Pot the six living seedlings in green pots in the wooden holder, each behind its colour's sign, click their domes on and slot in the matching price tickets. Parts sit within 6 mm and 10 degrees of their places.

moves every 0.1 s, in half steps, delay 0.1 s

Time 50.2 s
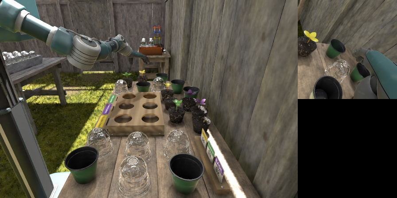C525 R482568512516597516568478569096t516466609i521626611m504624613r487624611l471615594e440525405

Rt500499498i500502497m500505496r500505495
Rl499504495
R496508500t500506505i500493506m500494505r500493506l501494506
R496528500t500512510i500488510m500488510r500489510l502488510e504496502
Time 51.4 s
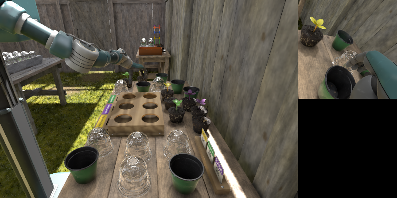C525 R482587512516597516569477569096t515483621i521595626m504597626r487598622l473588609e437529407

Rt500513503i500489500m500489500r500488500l500489500
Ri500489500m500488500r500488500l500488500
Rt500511500i500489500m500488500r500488500l500495500
Rt500510500i500489500m500488500r500488500l500495500
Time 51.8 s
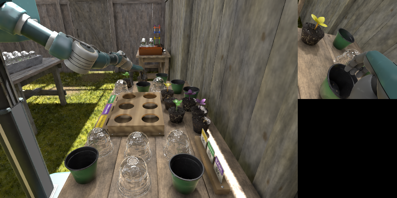C525 R482589512516597516569477569070t515497625i521582626m504582626r487582622l473572609e436530408

Rt500510500i500488500m500487500r500488500
Rt500511500i500494500m500494500r500495500
Rt500511500i500494500m500494500r500495500
Rt500511500
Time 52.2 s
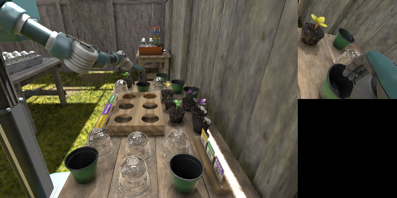C525 R482589512516597516569477569044t515511625i521570626m504570626r487570622l473569609e436530408

Rt500513500r500497500
Rt500505499i500497499m500498499
R498502498t501513497i500493498m500496498
R496520494t500505500i500501500m500500499
